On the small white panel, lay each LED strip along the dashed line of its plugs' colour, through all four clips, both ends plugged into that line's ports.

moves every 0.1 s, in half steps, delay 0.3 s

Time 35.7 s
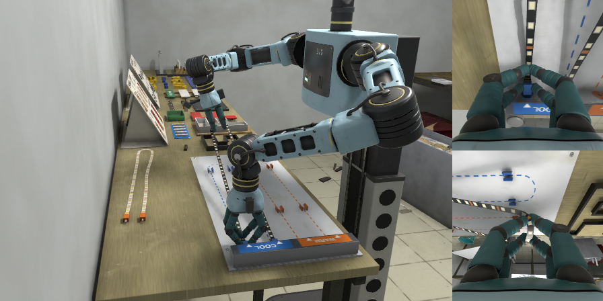C520 R493601588530595506480500598000t519498631i519507633m481504632r481495632e513550652 L511632458499600500598501522000t519506628i519497628m481487630r481513631e577550429

R502498501 L503498493
L504498495
L503496497
L503496493
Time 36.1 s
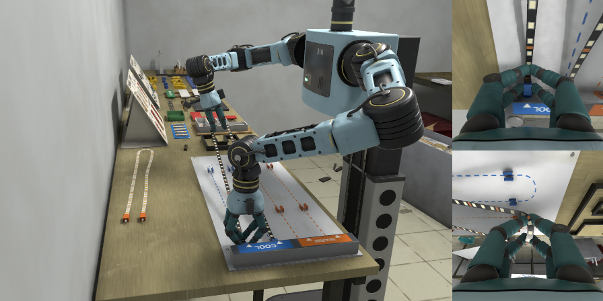C520 R493601588530595506480500598000t519498631i519507633m481504632r481495632e513550652 L511632457499600500598501522000t519506628i519497628m481488630r481513631e577550429

L504496489
L505498487
hold
L504500489
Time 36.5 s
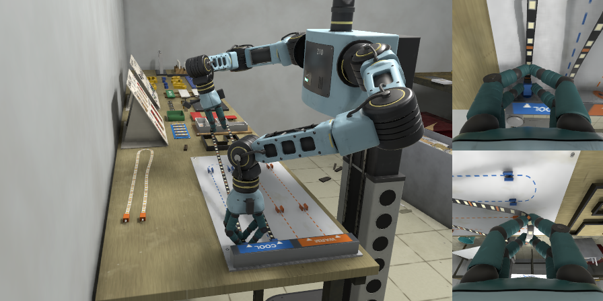C520 R493601588530595506480500598000t519498631i519507633m481504632r481495632e513550652 L511632457499600500598500522000t519506628i519497628m481487630r481513631e577550429

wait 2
L503500499
L500500504
L500500506
hold
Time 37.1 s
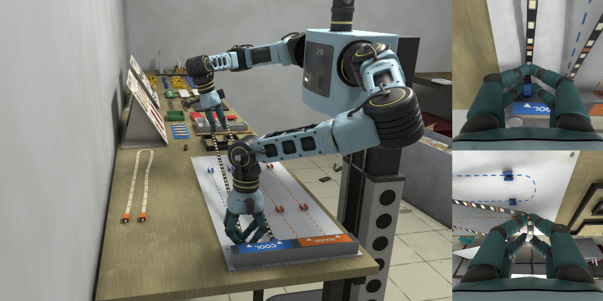C520 R493601588530595506480500598000t519498631i519507633m481504632r481495632e513550652 L511632457499600501598501522000t519506628i519497628m481487630r481513631e577550429

hold
hold
hold
hold
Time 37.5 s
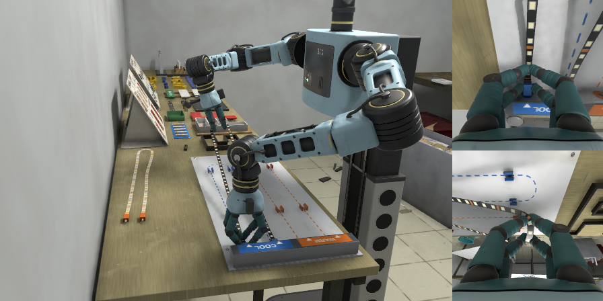C520 R493601587530595506480500598000t519498631i519507633m481504632r481495632e513550652 L511633458499600500598501522000t519506628i519497628m481487630r481513631e577550429

L502498501
Lt500478486i500532473r500459468
L502498501t500486491i500522483m500531480r500468479
Lt500503500i500500498m500509495r500491495
L502498501t500516503i500482503m500491500r500509500
Lt500516503i500478504m500488501r500511500
Li500477504m500488501r500512501
Li500489502m500493501r500507501
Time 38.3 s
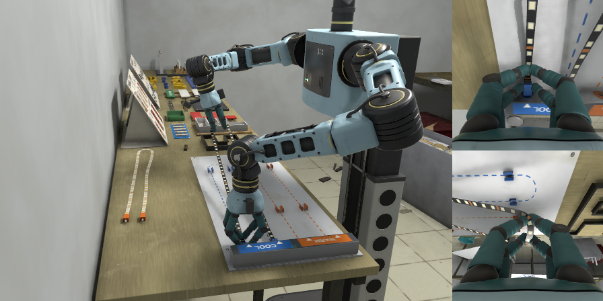C520 R493601588530595506480500598000t519498631i519507633m481504632r481495632e513550652 L511633458499600500598501522000t519509628i519496627m481487630r481514630e577550429

Li500497500m500498500r500502500
R501502503 L501496503i500501500
R498516506499500504500 L500484504r500499500
R495534509498500510500 L498468510500502500500
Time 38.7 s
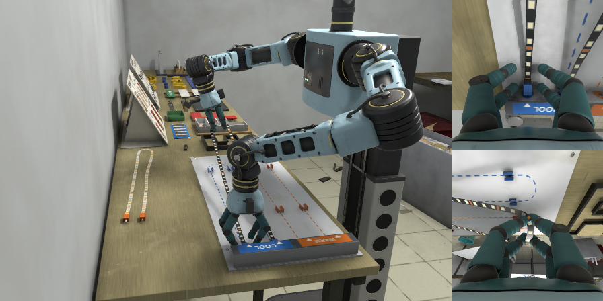C520 R493601588530595506480500598000t519498631i519507633m481504632r481495632e513550652 L511632458499600500598501522032t519523631i519475631m481476631r481524631e577550429

R492554514496500516500 L492452514
R492568516496500522500 L484444519e482486502
R493576517494500526500 L469442524
R496580516494500528500 L454446529
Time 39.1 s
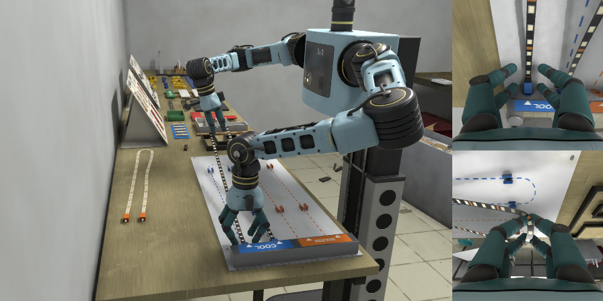C520 R492604588528596506480500598000t519498631i519507633m481504632r481495632e514550652 L510630458499600500598501521031t519523631i519476631m481476631r481524631e577549429

R499578514494500526500 L448454529
R502574511494500526500 L451462526
R503566510496500522500 L465474519
R503556508495500519500
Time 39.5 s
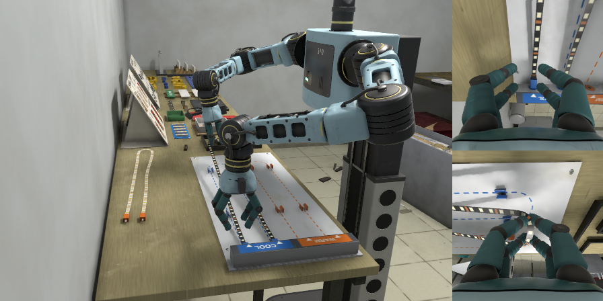C520 R491616590515599503480500598000t519498631i519507633m481504632r481495632e517553656 L505621462499600500598501521031t519523631i519476631m481476631r481524631e573548429

R502546505497500514500
R502540505496500509500
R501534503
R501530503499500504500t500530478i500455460m500458462r500543462
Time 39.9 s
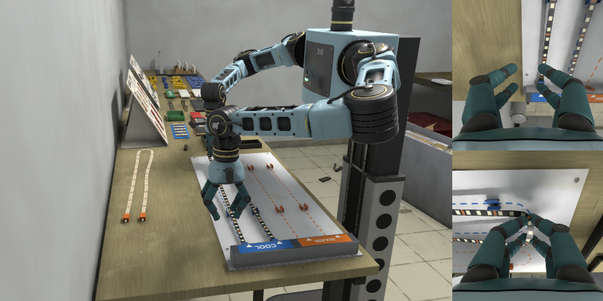C520 R490627591504600501480500598000t519498631i519507633m481504632r481495632e521555658 L499617465500600500598500521031t519523631i519476631m481476631r481524631e567548431

R501520503t500520486i500465473m500468475r500533475
Rt500500496i500489491m500492493r500508492
Rt500485500i500510498m500512499r500488499
Rt500483500i500513499m500514500r500485499
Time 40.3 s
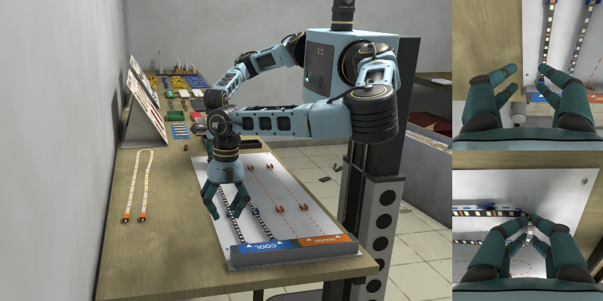C520 R490633591501600500479500598000t519498631i519507633m481504632r481495632e522557659 L499617465500600500598500521031t519523631i519476631m481476631r481524631e567548431

Rt500484501m500513501r500484501
Rt500493501r500491501
Rt500499500r500498500
Rt500502500r500501500
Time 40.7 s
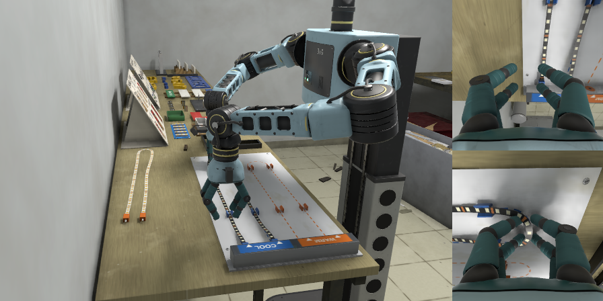C520 R490633592500600500480500598014t519484631i519514631m481514631r481485631e522558659 L499617465500600500598500521031t519523631i519476631m481476631r481524631e567548431

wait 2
R502482501
R503464499500502500500t500498500i500502500m500502500r500498500 L500498500
R508448490500508496500 L493494502
R514442480499518491500t500494500i500506500m500506500r500494500 L482490502
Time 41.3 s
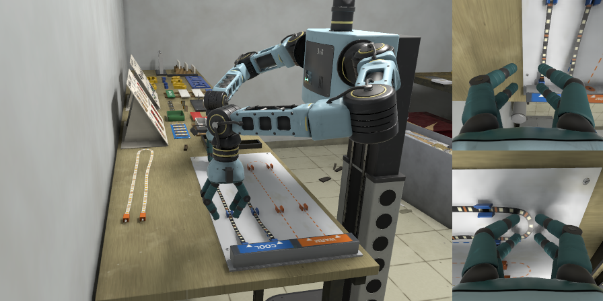C520 R490633592500600500480500598022t519481631i519519631m481519631r481481631e522558659 L499617465500600500598500521031t519523631i519476631m481476631r481524631e567548431

R519446467499528487500 L471484504
R523452457499536485500t500495500i500505500m500506500r500495500 L463480503
R524458454498542482500t500495500i500505500m500505500r500495500e474500473 L458478503
R527460453499544480500t500495500i500506500m500506500r500494500e474498473 L458478503
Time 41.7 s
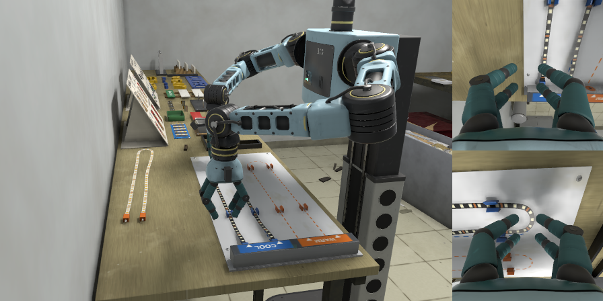C520 R491627591502600500484501599027t519478631i519521631m481521631r481478631e522556659 L498616465500600500598500521031t519523631i519476631m481476631r481524631e566548431

R529460453499544480500t500494500i500507500m500506500r500494500 L455476504
R529460453497544480500t500495500m500505500r500495500 L455476504
R528462455497542480500t500494500i500506500m500506500r500494500 L457476505
R525466458498540482500t500495500i500505500m500506500r500494500 L462478504
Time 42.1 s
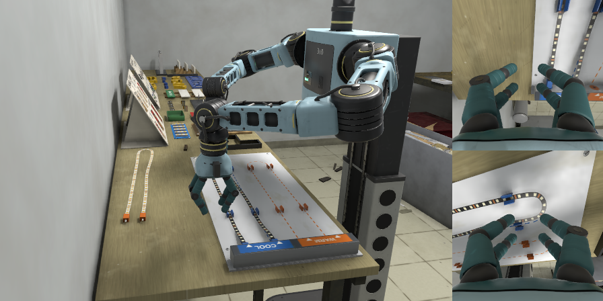C520 R495619583511599498505502600040t519472631i519528631m481528631r481472631e518556655 L492613465500600500598500521031t519523631i519476631m481476631r481524631e561548434

R521474467499532485500t500496500i500504500 L469482503
R516480474498524489500i500503500 L478486502
R512488485498514493500
hold
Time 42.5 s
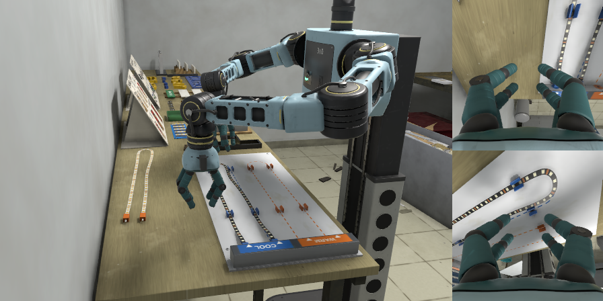C520 R499613576520598493529501596053t519465631i519534631m481534631r481466631e515556652 L484610466500600500598500521031t519523631i519476631m481476631r481524631e555548437

hold
R502498501
hold
hold
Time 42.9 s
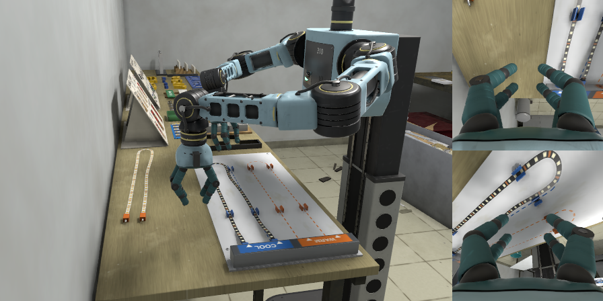C520 R501611573524597490539500592057t519463631i519537631m481536631r481463631e514556650 L481608466500600500598500521031t519523631i519476631m481476631r481524631e553548438

R504498495498506499500 L511502500
R506498490495512496500 L522506500
R510496480491522495500 L539510500
R513494473488530491500 L552514499
R513494466487536490500 L563518497
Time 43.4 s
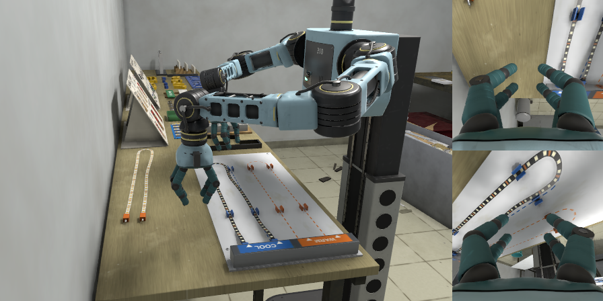C520 R501611572524596489541500591057t519463631i519537631m481537631r481463631e514556650 L482608466500600500598500521031t519523631i519476631m481476631r481524631e553548438

R515492463485540488500 L572522496501500498500
R515492461484542487500 L575524495
R517492462484542487500 L577524496
R517494462484542487500 L577524496
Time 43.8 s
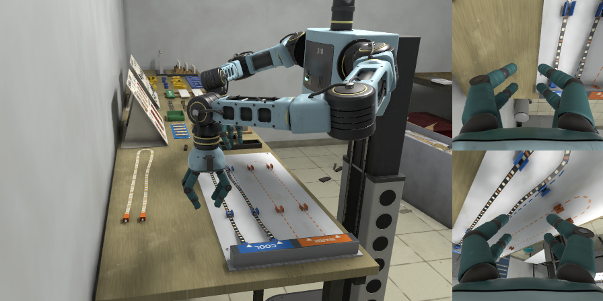C520 R503610567526594479555503583058t519463631i519537631m481537631r481463631e515557651 L490611465499600500598501521031t519523631i519476631m481476631r481524631e559548435

R517494462484544487500 L576522497
R518492460484544487500 L576522497
R518492460482544486500 L577522496
R518492460482544486500 L577524496
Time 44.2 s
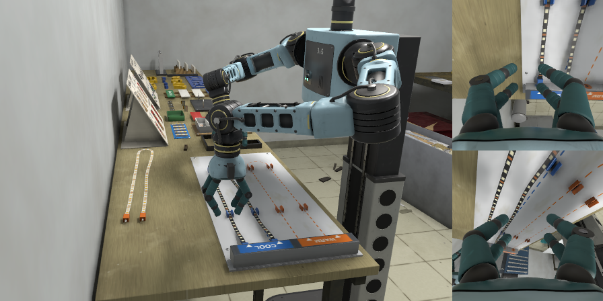C520 R505609560526590465573505568058t519463631i519537631m481537631r481463631e517559652 L502615465499600500598501521031t519523631i519476631m481476631r481524631e568548431

R518494460482542486500 L577524496
R517494462484542487500 L576522497501502498500
R517494462484542487500 L574524499
R515494467485538490500 L566526496
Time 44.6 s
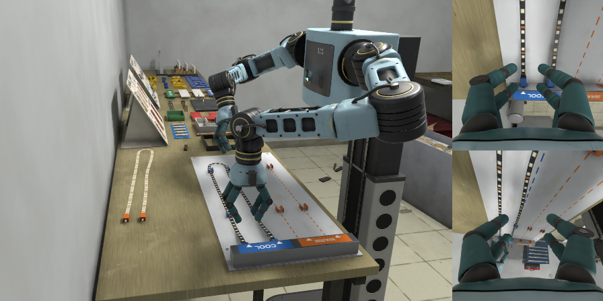C520 R508608553522584451588504547058t519463631i519537631m481537631r481463631e519561653 L514619464500600500598500521031t519523631i519476631m481476631r481524631e578546428

R513494473488530491500 L554532493
R508496484491518495500 L536538490
L521542491
R501500496498504499500 L511540489
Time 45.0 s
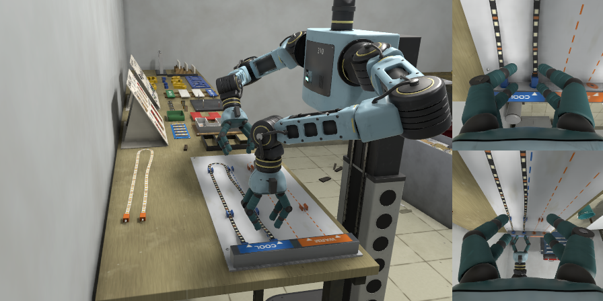C520 R510607547515578440596501526058t519463631i519537631m481537631r481463631e521563654 L525623463500600500598500520031t519523631i519476631m481476631r481524631e587544427

R502500501 L505536491
L505524493
L503514497
hold
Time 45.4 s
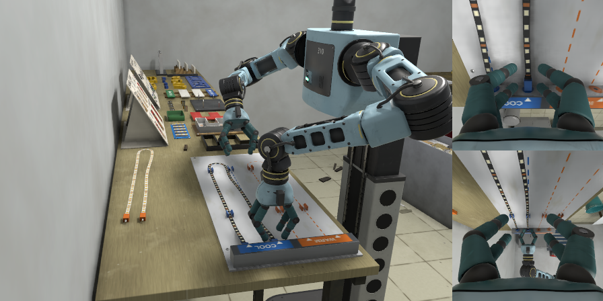C520 R510606545513577437598500520058t519463631i519537631m481537631r481463631e522564654 L528630461500600500598499520031t519523631i519476631m481476631r481524631e589544427

Lt500495500i500506500m500505500r500494500
Lt500489500i500512500m500511500r500488500
Lt500489500i500512500m500511500r500488500
Lt500498500i500502499m500503500r500498499
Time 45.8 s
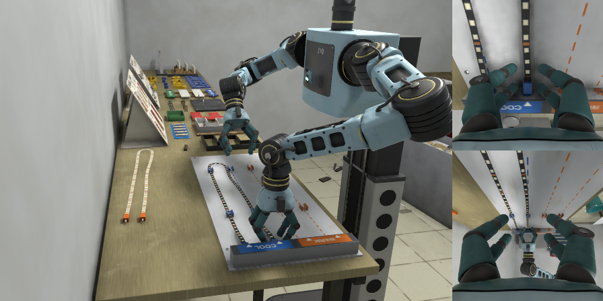C520 R511606545513577437598500520058t519463631i519537631m481537631r481463631e522564654 L529632460501600500598499520031t519523631i519476631m481476631r481523631e589545427

Lt500494497i500512495m500512496r500488495
Lt500485492i500525486m500526486r500473485
Lt500474485i500538473m500538473r500461472
Lt500477486i500533474m500540470r500458469
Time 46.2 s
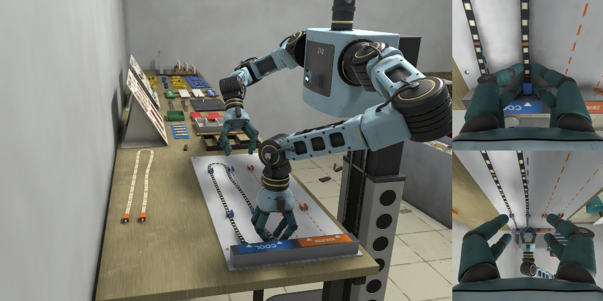C520 R511606545513577437598500520058t519463631i519537631m481537631r481463631e522564654 L529632460500600500598499520012t519514631i519486631m481484631r481515631e589545427

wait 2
L500498511
L496496520
L495496528
L494496536
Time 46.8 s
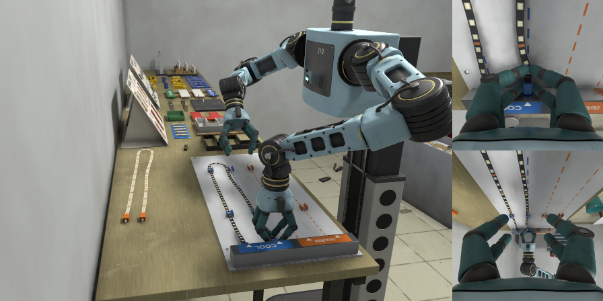C520 R511606545513577437598500520058t519463631i519537631m481537631r481463631e522564654 L529633460501600500598499520000t518508628i519495627m481488630r481513630e589545427

L493496540
L495498535e475506503
hold
L500500511
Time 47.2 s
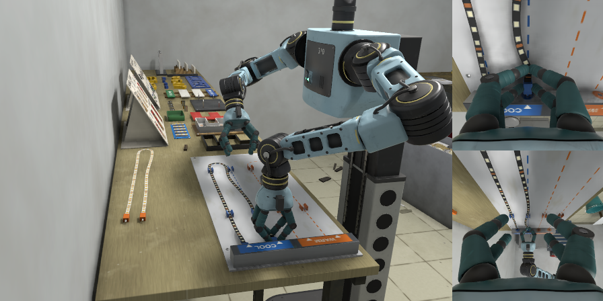C520 R511606545513577437598500520058t519463631i519537631m481537631r481463631e522564654 L528632463500600500598500520000t518508628i519495627m481488630r481513630e587546427

hold
hold
hold
R502500501 L500480504t500477486i500531476
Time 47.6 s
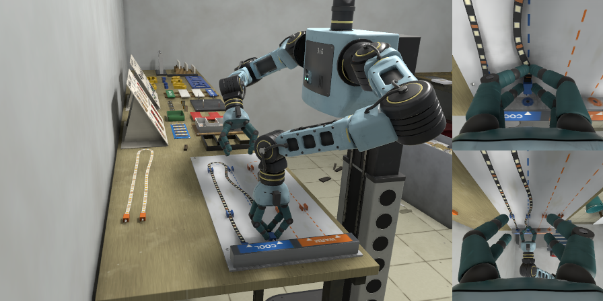C520 R510607545513577437598500520058t519463631i519537631m481537631r481463631e522564654 L527632467501600500598499520000t518508628i519495627m481488630r481513630e585547427

R503502493 L501460509
R512508459 L501440509r500459469
R519516424498500499500 L501432509
R526522390e459548402 L500430506
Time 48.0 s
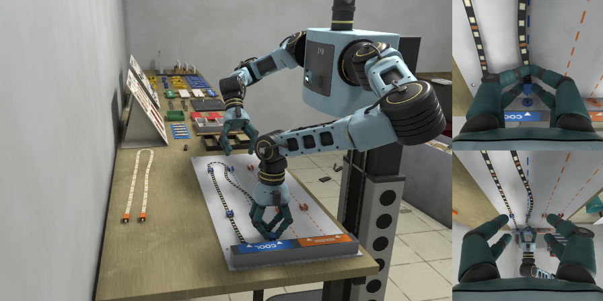C520 R511606545513577437598500520058t519463631i519537631m481537631r481463631e522564654 L527632468500600500598499520000t519507627i519497626m481488630r481513630e584547427

R529526372e460552383 L500430506
R530526362497500501500e464548372 L500430504
R531526360 L500430504
R534526359496500500500 L500430506
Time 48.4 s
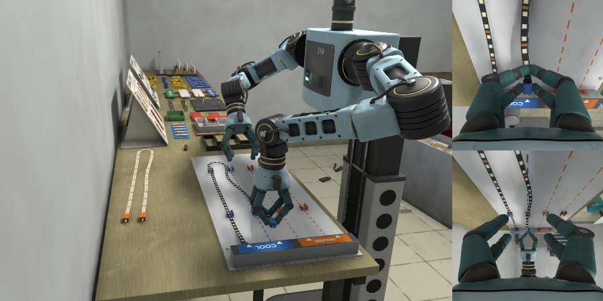C520 R513609536514576437598500521058t519463631i519537631m481537631r481463631e518569646 L527622469500600500598500520000t519507627i519497626m481488630r481513630e586544427

R535528361 L500430506
R533526367 L500432506
R531524377497502503500 L500436506
R525518398 L502450505
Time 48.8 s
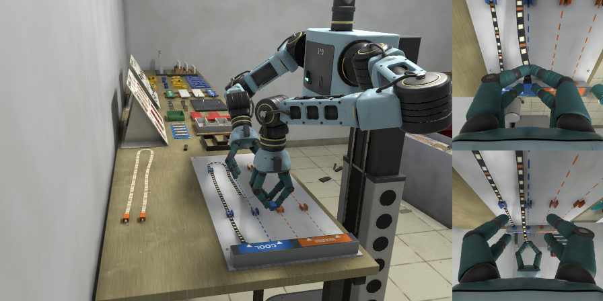C520 R517614513514576436598499521058t519463631i519537631m481537631r481463631e513577625 L527611470500600500598500520000t519507627i519497626m481488630r481513630e588541426

R521514424 L502462505
R513508456497502501500 L502476505
hold
hold
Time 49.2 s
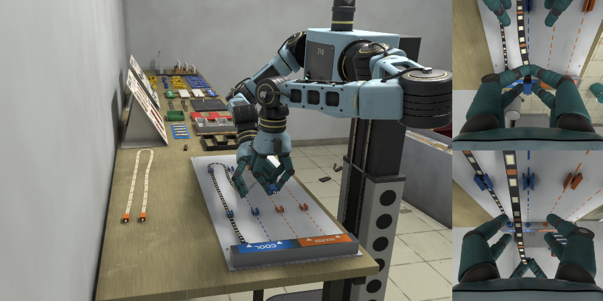C520 R521618492514575435598500521058t519463631i519537631m481537631r481463631e514580605 L526600470500600500598500520000t519507627i519497626m481488630r481513630e589539426

Rt500505500i500495500m500495500r500505500
hold
Rt500505500i500495500m500495500r500505500
Rt500505500i500495500m500495500r500505500
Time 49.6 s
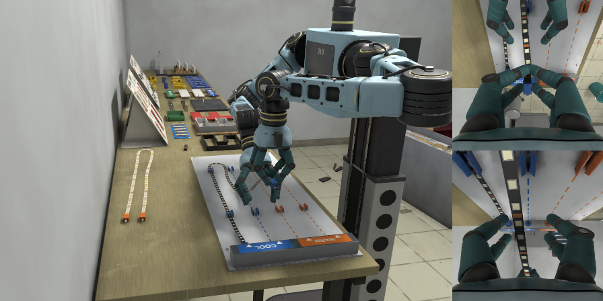C520 R523619487514575435598500520058t519463631i519537631m481537631r481463631e515581599 L526598470500600500598500520000t519507627i519497626m481488630r481513630e588539426

Rt500505500i500495500m500495500r500505500
Rt500505500i500495500m500495500r500505500
Rt500505500i500495500m500494500r500505500
Rt500505500i500495500m500494500r500505500
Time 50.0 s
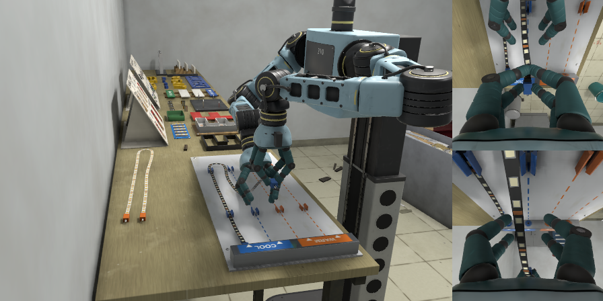C520 R523619486513574435598500520047t519469631i519532631m481532631r481468631e516581599 L526598470500600500598500520000t519507627i519497626m481488630r481513630e588539426

Rt500505500i500495500m500494500r500505500
Rt500505500i500495500m500494500r500505500
Rt500505500i500495500m500494500r500505500
Rt500505500i500495500m500494500r500505500
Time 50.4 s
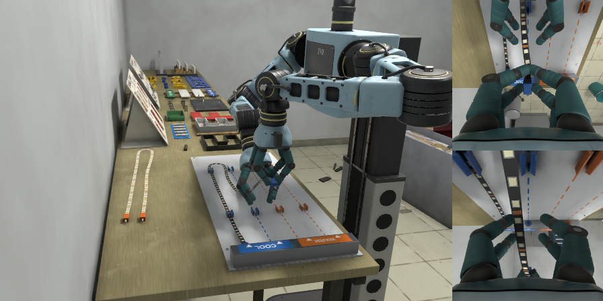C520 R523619486513574435598500520035t519475631i519526631m481525631r481474631e516581599 L526598470500600500598500520000t519507627i519497626m481488630r481513630e588539426

Rt500505500i500495500m500494500r500505500
Rt500505500i500495500m500494500r500505500
Rt500505500i500495500m500494500r500505500
Rt500505500i500495500m500494500r500505500
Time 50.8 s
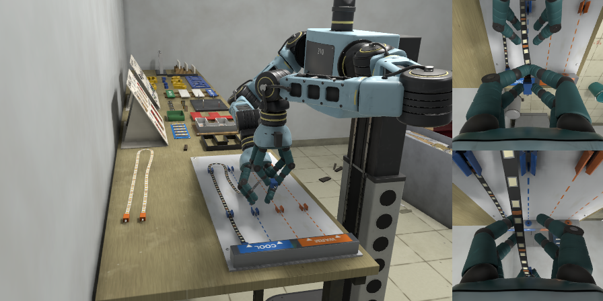C520 R523619486513574435598500520023t519481631i519521631m481519631r481480631e516581599 L526598470500600500598500520000t519507627i519497626m481488630r481513630e588539426

Rt500505500i500495500m500494500r500505500
Rt500505500i500495500m500494500r500505500
Rt500505500i500495500m500494500r500505500
Rt500505500i500495500r500505500
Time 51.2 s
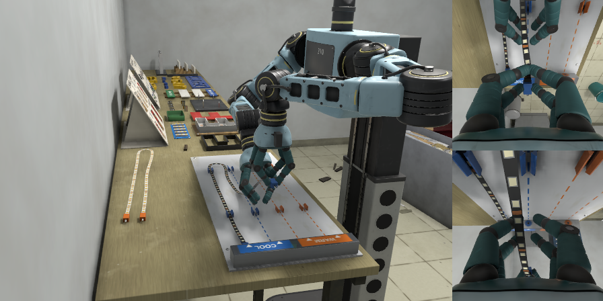C520 R523619486513574435598500520012t519487631i519515631m481512631r481485631e516581599 L526598470500600500598500520000t519507627i519497626m481488630r481513630e588539426

Rt500504500i500495500r500505500
Ri500495500r500505500
Rt500504498i500493497m500492496r500507497
Rt500508496i500489494m500488494r500511494
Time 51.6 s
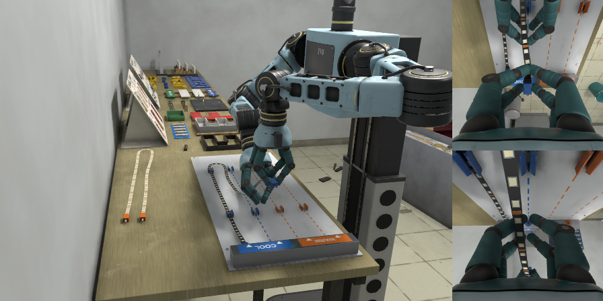C520 R523619486513574435598500520000t519493631i519510631m481506632r481491631e516581599 L526598470500600500598500520000t519507627i519497626m481488630r481513630e588539426

Rt500504498i500494497m500493497r500506497
Rt500504499
Rt500503499i500495498r500505498
Ri500495498r500505498
Rm500495497
hold
R500500511502500501500i500495498r500504498 L501500503
R496500526504500501500i500496498 L501504503
R490500552508500501500m500495498 L501508503
R483502581514500503500t500502499 L501514503
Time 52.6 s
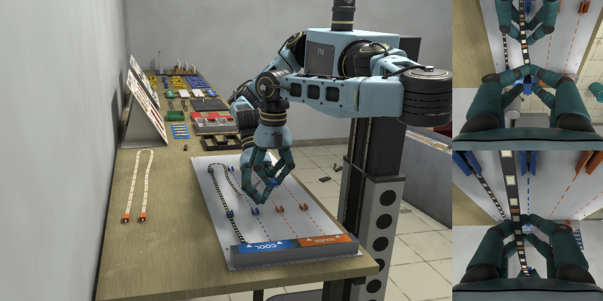C520 R523619486513574435598500520000t519495631i519508631m481505631r481493631e516581599 L526598470500600500598500520000t519507627i519497626m481488630r481513630e588539426

R480502606520500504500i500495498m500493498e478480573 L501518503
R475504624524500505500t500512493i500481490m500479489r500519490e478474584 L502522501
R474504634526500506500t500523485i500466476m500465474r500533476e482470592 L502524501
R473504640526500504500t500529478i500459464m500459462r500541464 L504524501
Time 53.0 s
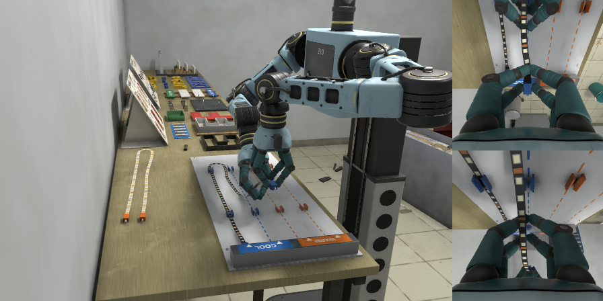C520 R521619495512578438598500520000t519495631i519508631m481505631r481493631e514581604 L526599470501600500598499520000t519507627i519497626m481488630r481513630e588539426

R473504642528498505500t500527480i500460465m500460463 L504524501
R473506642528498505500t500527480i500459465m500460463r500541465 L504524501
R473506642528498505500t500527481 L502526501
R473506642528500505500 L503526499
